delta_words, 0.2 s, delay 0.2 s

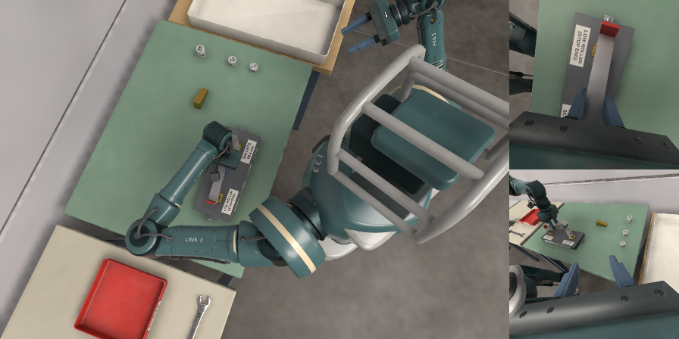R 268 735 555, -81 55 -18, -22 -1 98, 54. L -106 923 223, -4 98 -18, -94 2 33, 28. Base. Camera 1027, 0 97 23, 100 0 0

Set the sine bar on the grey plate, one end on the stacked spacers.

R right 0 L right 1 away 1 tipaway 1 tipleft 1 close 10 B500500500
